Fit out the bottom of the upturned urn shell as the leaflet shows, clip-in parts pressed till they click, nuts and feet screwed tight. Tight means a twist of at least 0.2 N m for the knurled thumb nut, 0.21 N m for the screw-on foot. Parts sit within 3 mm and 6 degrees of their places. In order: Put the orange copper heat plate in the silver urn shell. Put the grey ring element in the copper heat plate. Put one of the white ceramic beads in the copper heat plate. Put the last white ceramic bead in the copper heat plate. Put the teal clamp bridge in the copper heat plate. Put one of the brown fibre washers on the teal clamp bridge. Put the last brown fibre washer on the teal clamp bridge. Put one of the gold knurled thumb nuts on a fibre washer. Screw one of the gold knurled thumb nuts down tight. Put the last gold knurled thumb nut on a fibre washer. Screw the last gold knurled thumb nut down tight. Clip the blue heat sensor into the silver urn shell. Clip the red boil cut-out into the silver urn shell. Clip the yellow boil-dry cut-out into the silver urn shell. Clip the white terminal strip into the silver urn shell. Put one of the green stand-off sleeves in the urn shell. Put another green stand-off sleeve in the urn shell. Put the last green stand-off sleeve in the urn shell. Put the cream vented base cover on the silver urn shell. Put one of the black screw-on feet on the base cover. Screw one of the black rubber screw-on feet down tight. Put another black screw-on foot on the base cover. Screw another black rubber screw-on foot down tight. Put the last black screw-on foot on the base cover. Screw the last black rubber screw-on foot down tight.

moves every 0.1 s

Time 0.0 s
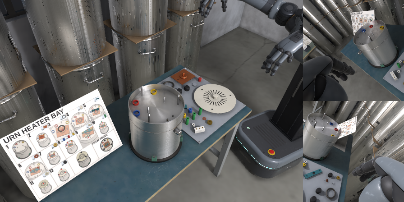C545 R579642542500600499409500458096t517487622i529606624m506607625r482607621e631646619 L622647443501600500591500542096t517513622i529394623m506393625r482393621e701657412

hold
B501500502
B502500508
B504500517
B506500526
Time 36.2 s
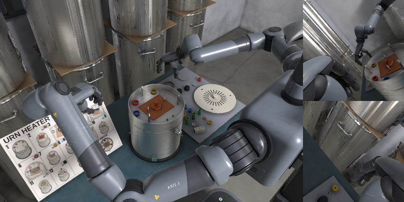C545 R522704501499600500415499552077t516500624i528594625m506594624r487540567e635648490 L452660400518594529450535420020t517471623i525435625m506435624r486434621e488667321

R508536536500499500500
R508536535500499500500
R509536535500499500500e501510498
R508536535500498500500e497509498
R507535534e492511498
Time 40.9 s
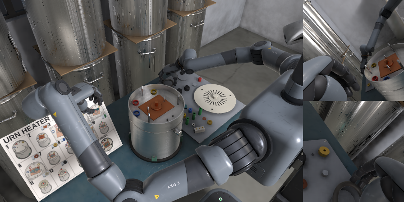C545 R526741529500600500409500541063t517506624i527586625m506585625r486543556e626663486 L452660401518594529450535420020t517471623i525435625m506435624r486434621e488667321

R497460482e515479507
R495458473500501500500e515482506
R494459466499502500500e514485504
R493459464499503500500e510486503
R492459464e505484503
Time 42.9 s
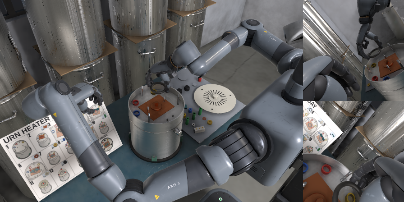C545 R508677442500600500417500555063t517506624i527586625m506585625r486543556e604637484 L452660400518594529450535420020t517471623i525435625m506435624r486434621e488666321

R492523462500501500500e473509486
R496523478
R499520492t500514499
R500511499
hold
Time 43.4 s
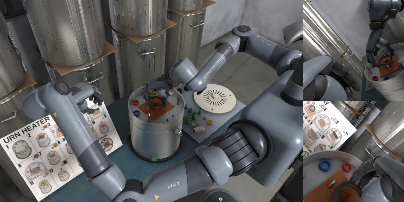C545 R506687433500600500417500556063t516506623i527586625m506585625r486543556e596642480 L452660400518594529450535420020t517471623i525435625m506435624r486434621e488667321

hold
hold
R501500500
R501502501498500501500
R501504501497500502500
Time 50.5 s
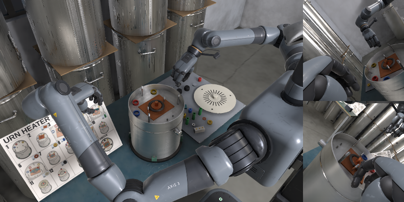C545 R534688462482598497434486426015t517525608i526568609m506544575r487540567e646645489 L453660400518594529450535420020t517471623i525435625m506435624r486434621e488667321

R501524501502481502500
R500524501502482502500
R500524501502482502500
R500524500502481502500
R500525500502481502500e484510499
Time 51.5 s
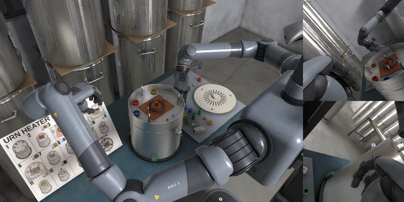C545 R534716462479597489500489401015t517525608i526568609m506544575r487540567e629661487 L453660400518594529450535420020t517471623i525435625m506435624r486434621e488667321

R499524500502482502500
R500523499502482502500r500501500
R499523499502482502500
R499521499502484502500
R499516499502488502500
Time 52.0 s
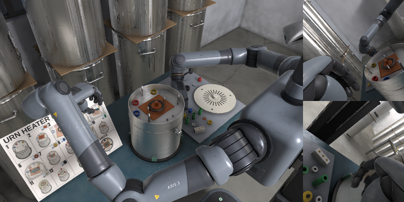C545 R534728462479596485532492406014t517525608i526568609m506544575r487540566e619666484 L453660401518594529450535420020t517471623i525435625m506435624r486434621e488667321

R499510499502493501500e491500498
R499504499501497500500
Rr500500501
hold
hold
R501508498
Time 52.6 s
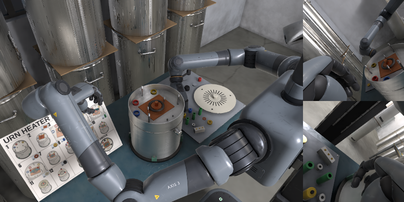C545 R533730462479596484537493407014t517525608i526568609m506544575r487540567e617667483 L453660401518594529450535420020t517471623i525435625m506435624r486434621e488667321

R503517497r500501501
R505526497
R507532498
R506532498501500500500
R504528499r500499499e498508496
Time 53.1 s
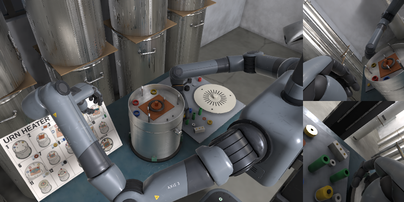C545 R536744461479597485537493407014t517525608i526568609m506544575r487541568e617673481 L452660400518594529450535420020t517471623i525435625m506435624r486434621e488667321

R502522499
R501515500
R501508500
hold
R500500500
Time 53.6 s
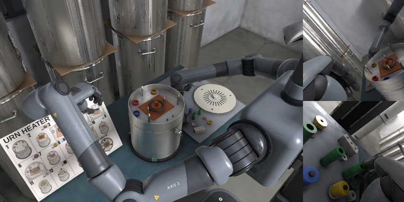C545 R537752460479597485537494407014t517525608i526568609m506544575r487540567e616675479 L452660400518594529450535420020t517471623i525435625m506435624r486434621e488667321

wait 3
R500500500
R500501500
R500502500t500502500i500497500
R500501500t500505500i500495500
hold
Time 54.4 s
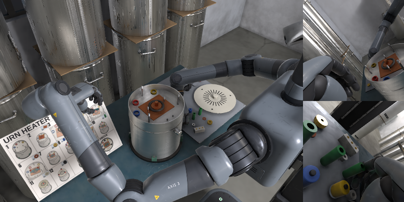C545 R536752460479597485537494407010t517528608i526565609m506544575r487540567e616675479 L452660400518594529450535420020t517471623i525435625m506435624r486434621e488667321

Ri500495500
R500501500i500495500
Ri500495500
Rt500501500i500495500
Rt500502500i500495500
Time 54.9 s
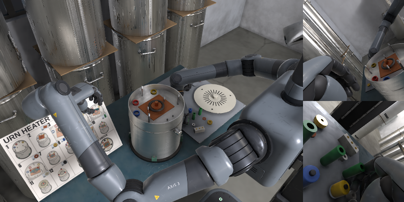C545 R536752460479597485537494407004t517530608i525558609m506544575r487540567e616675479 L453660400518594529450535420020t517471623i525435625m506435624r486434621e488667321

Rt500500499i500499499
Rt501503498i500497498m500500497r500501498
Rt501506497i500495496r500500497
R500501500m500500497
Rt501507498i500493497m500500497r500500497
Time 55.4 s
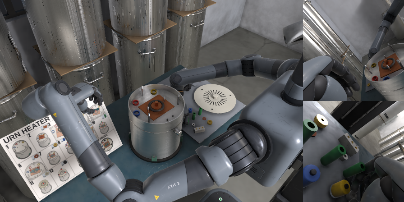C545 R536752460479597485537494407003t517531606i525557607m506544572r487540564e615675479 L452660400518594529450535420020t517471623i525435625m506435624r486434621e488667321

Rm500500497r500500497
R500501500m500500497
Rm500500497r500500497
hold
Rm500500497r500500497
hold
Rm500500497r500501498
hold
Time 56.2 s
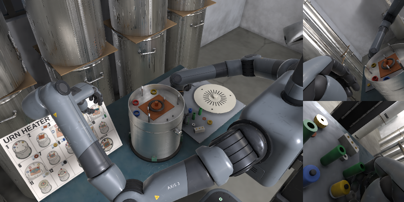C545 R536752460479597485537494407003t517531607i525557608m506544565r487541558e615675479 L453660400518594529450535420020t517471623i525435625m506435624r486434621e488667321

hold
R500493500m500501499r500501499
R500486500
R500482500500501500500
R501481500500503500500
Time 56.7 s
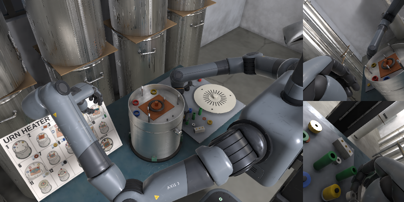C545 R536746460479597486535494407003t517531607i525557608m506545564r487542557e617674481 L452660400518594529450535420020t517471623i525435625m506435624r486434621e488667321

R501482500500509500500
R500483499500514500500
R500482499500516500500
R501481499499518500500
R501481499499518500500e522490507
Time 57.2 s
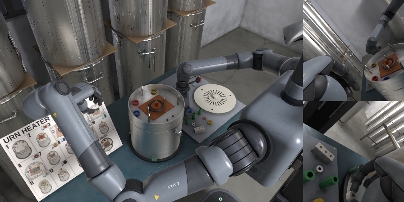C545 R537736460476597492507494400003t517531607i525557608m506545564r487542557e627670484 L452660400519594529450535420020t517471623i525435625m506435624r486434621e488667321

R500481499500518500500
R500481499500518500500
R500481499500518501500
R501481499500518501500
R501481499500518500500
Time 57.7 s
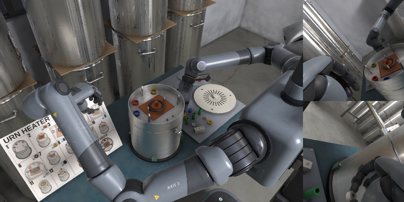C545 R537725460474597502473494404003t517531607i525557608m506545564r487542557e639665486 L452660400519594529450535420020t517471623i525435625m506435624r486434621e488667321

R500481499500518500500
R499481499500518500500
R500481499500518500500
R500480500500519500500
R500481500500519501500
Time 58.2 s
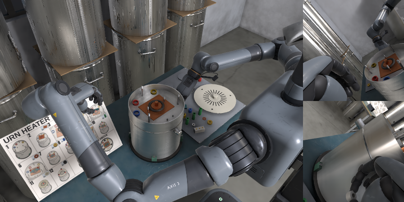C545 R536714460476597511441494420003t517531607i525557608m506545564r487542557e647658487 L452660400518594529450535420020t517471623i525435625m506435624r486434621e488667321

R500481499500518501500
R500481499500518500500
R499481499500518500500
R498480498500518500500
R497479497500519500500
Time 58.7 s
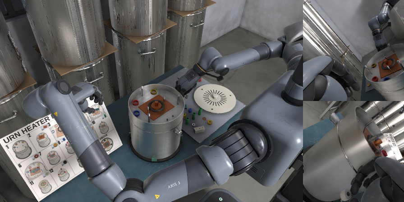C545 R537704461481597518417494444000t518535606i524550605m506545564r487542557e652655487 L453660401518594529450535420020t517471623i525435625m506435624r486434621e488667321

R497480498500519500500t501507498i500496499r500501500
R497480498500519500500t500505499i500499501
R496479497500518500500t501506499i500498500 L499500499
R496486497500511500500t501507498i500498499
Ri500497499
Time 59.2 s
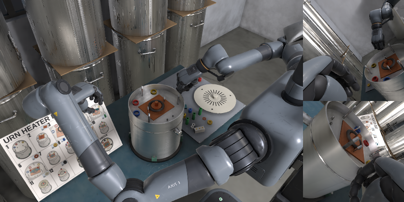C545 R537696461486597522405493469000t517537606i524548607m506545564r486543557e652656487 L453660401518594529450535420020t517471623i525435625m506435624r486434621e488667321

Rt501508498i500496498
Rt501508498
Rt501504500i500501500m500501498r500501499
R499500499500500500500t501503500i500502500m500500501r500500501
Rm500499503r500499503
Rm500499505r500498504
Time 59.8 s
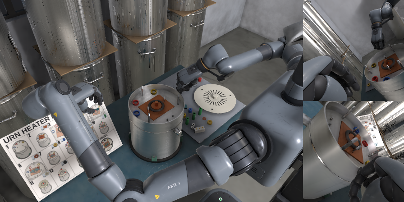C545 R537695461485597521405492469000t517538608i524548608m506545564r486543557e652656487 L453660400518594529450535420020t517471623i525435625m506435624r486434621e488667321

hold
Rm500500502r500499502
R500501500t500502499i500502500m500500502
R506502506498500497500t500496500i501508501m500499503r500499502 L499500500
R512505512496501496500t500488500i502516501m500500505r500499505
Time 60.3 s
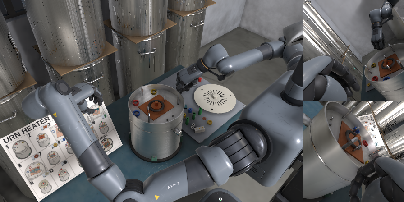C545 R538695462486597520405493469000t517538608i524551608m506544569r487541561e654655486 L452660400518594529450535420020t517471623i525435625m506435624r486434621e488667321

R517509517494501495500t500485500i502519501m500500506r500499505
R521515519492501494500t500488500r500500504
R520523519490501493500r500500502
R517528516490502493500i500502500
R512523511492501494500
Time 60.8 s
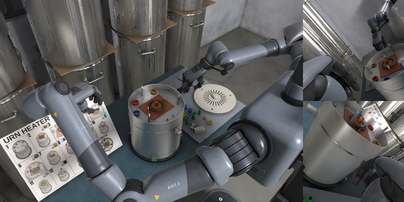C545 R548706470497600505404499472018t517523608i526570609m506544575r487540566e662651484 L452660400518594529450535420020t517471623i525435625m506435624r486434621e488667321

R508515507495500496500t501501500i500499500
R504506503
hold
R499500499 L500500499
hold
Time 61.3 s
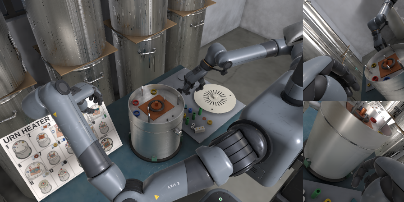C545 R551710472501600500404501472017t517524608i526569609m506544575r487540567e662651484 L452660400518594529450535420020t517471623i525435625m506435624r486434621e488667321

hold
hold
Rt499496505i500505507
Rt499486514i501518515
Rt500475515i503530514
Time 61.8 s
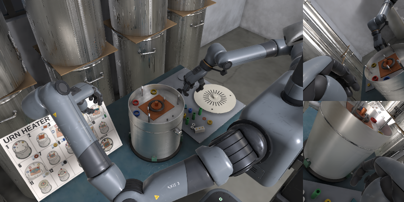C545 R550710472501600500404501472030t516516617i527581621m506544575r487540567e662652484 L452660400518594529450535420020t517471623i525435625m506435624r486434621e488667321

Rt500470509i502529506
Rt501476501i502517500
Ri501507499
Rt500494499
hold
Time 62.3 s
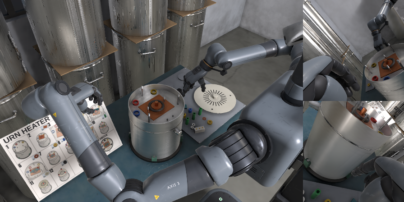C545 R550710472501600500404501472072t517487622i529605624m506544575r487540567e662652484 L452660400518594529450535420020t517471623i525435625m506435624r486434621e488667321

hold
R501497490t500512502i500496501
R502496478500501500500i499491501
R503501466t500510501i499489501
R505510460t500509500i499488500
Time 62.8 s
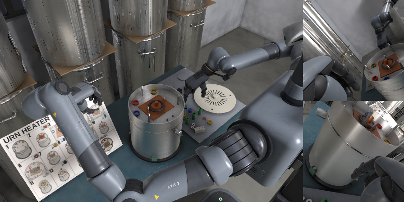C545 R551710461501600501404501473055t517499624i528595625m506544575r487540567e662653484 L452660400518594529450535420020t517471623i525435625m506435624r486434621e488667321

R507529472500501500500t500510500i499489500
R509545487t500505500i500496500
R515548489t500503500i500499500
R521542485500501500500t500502500i500499500
R519529485t500507500i500493500m500500499r500500499
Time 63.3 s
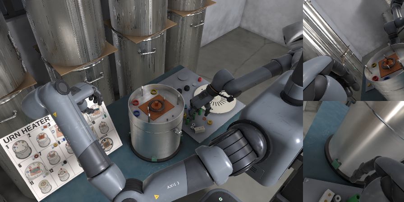C545 R559732451501600500403501475043t517506624i527587625m506544575r487540567e667665479 L452660401518594529450535420020t517471623i525435625m506435624r486434621e488667321

R513517487t500501500i500498500m500500501r500500501
R506508493t500502500i500497500m500499500r500501500
Rt500498500i500501500m500500501r500500501
hold
hold
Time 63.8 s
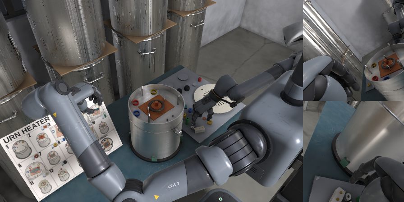C545 R561735449501600500403501475040t517508624i527584625m506544575r487540567e669667477 L452660400518594529450535420020t517471623i525435625m506435624r486434621e488667321

R499506497
R497514494
R496519495500500501500
R497521497
R499519498
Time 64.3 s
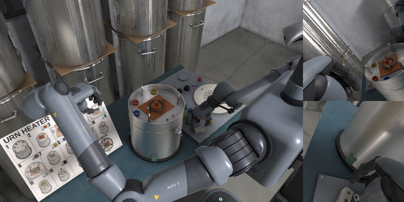C545 R559743447500600500403500475040t517508624i527585625m506544575r487540567e668674474 L452660400518594529450535420020t517471623i525435625m506435624r486434621e488667321

R501515499
R501508500
R500502500
hold
Rt500502500i500497500
Rt500504500i500495500
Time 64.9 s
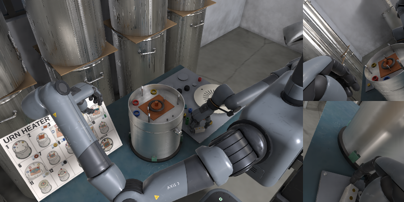C545 R560746446500600500403500475039t517508624i527583625m506544575r487540567e667676473 L452660400518594529450535420020t517471623i525435625m506435624r486434621e488667321

hold
Rt500503500i500495500
Rt500503500i500495500
Ri500495500
Rt500499500i500499500
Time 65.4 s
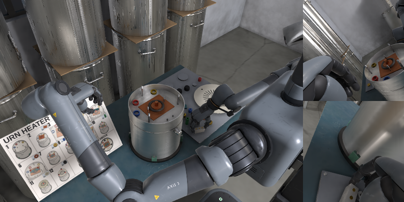C545 R560746446500600500403500475033t517511624i526577625m506544575r487540567e667676473 L452660400518594529450535420020t517471623i525435625m506435624r486434621e488667321

Rt500507500i499493499m500500498r500500498
Rt501515498i499485497m500500497r500500497
Rt501522497i498480495
Rm500500497r500500497
Rt503522496i498478495m500500497r500500497
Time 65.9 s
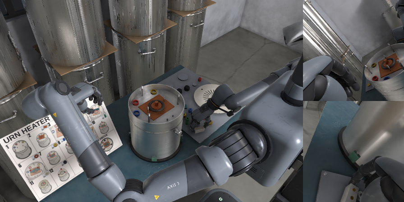C545 R560746447500600500403500475030t515513623i526575625m506544572r487540563e667676473 L452660400518594529450535420020t517471623i525435625m506435624r486434621e488667321

Rm500500497r500500497
Rm500500497r500500497
Rt505521497m500500497r500500497
R500498500
R500491500m500500497r500501497
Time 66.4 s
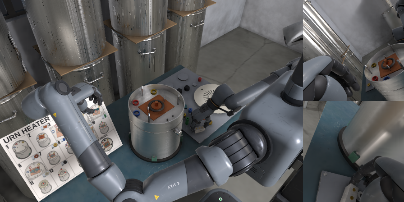C545 R560746446500600500403500475030t515514623i526576625m506544567r487540559e668676473 L452660400518594529450535420020t517471623i525435625m506435624r486434621e488667321

R500481500
R500474501e500482509
R499471505m500501498r500501499e499479510
R495477518
R491486533
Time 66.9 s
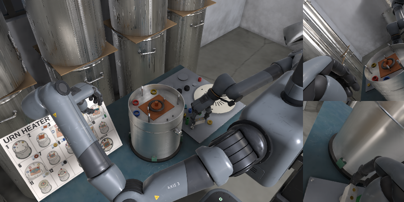C545 R558733452500600501403500475030t516514623i526576625m506545564r487542557e668667478 L452660400518594529450535420020t517471623i525435625m506435624r486434621e488667321

R488494544
R486498549499500500500
R486499551
R487499551t505522497m500500499r500501500
R487499550
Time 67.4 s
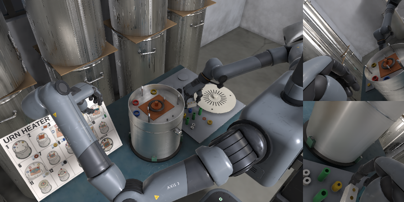C545 R551732479500600500403500475030t516514624i526575625m506545564r486542557e661659483 L452660400518594529450535420020t517471623i525435625m506435624r486434621e488667321

R487499550
R486499550
R487500547
R490506536
R494514524
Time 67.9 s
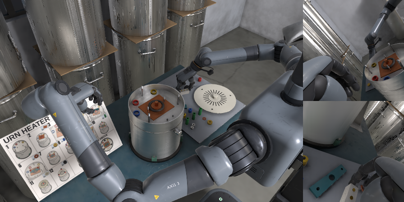C545 R545735503500600499403500475030t517513624i526575625m506545563r486543557e650661486 L452660400518594529450535420020t517471623i525435625m506435624r486434621e488667321

R498521512
R500523504
R500522500e496507498
R500517500
R500509500
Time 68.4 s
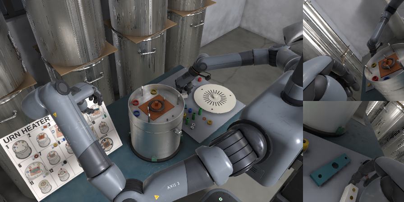C545 R545745505501600499403500475031t517513624i526575625m506545563r486543557e646666485 L452660400518594529450535420020t517471623i525435625m506435624r486434621e488667321

hold
R500500500501500501500
hold
hold
hold
R500502500
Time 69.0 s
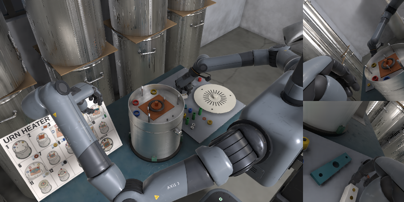C545 R544746505500600500403500475031t517513624i526575625m506545563r486543557e646667485 L452660400518594529450535420020t517471623i525435625m506435624r486434621e488667321

R501504500
R501504500
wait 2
Rt503516498i498484497
Rt501505500i500495500
Rt500499500i500501500
Rt500499500i500501500
Rt500498500i500502500
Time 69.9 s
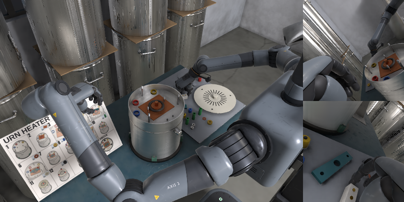C545 R545747505500600500403500475034t516511624i526578625m506545563r486543557e646667485 L452660400518594529450535420020t517471623i525435625m506435624r486434621e488667321

Rt500498500i500502500
Rt500496500i500505500m500499502r500499502
Rt500498500m500499506r500499505
Rt501500500m500498507r500499505
Ri500501500m500499507r500499505
R500498500m500500506r500499505
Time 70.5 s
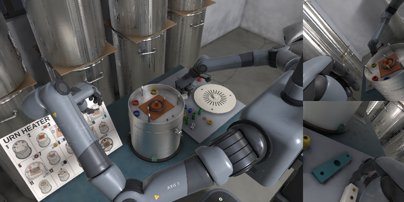C545 R545747505500600500403500475037t517509624i527583625m506543571r487541563e646667485 L452660400518594529450535420020t517471623i525435625m506435624r486434621e488667321

R500491499t500501500r500499504
R500482500m500501503r500499503
R500474500
R500470499
R500475500
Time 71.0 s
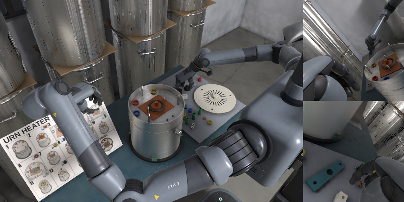C545 R545735505500600501403500475037t517510624i527583625m506544575r487540566e649662486 L452660400518594529450535420020t517471623i525435625m506435624r486434621e488667321

R500484500
R500492500
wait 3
Rt500499500i500501500
Rt500494501i501507501
Rt500486500i502516500
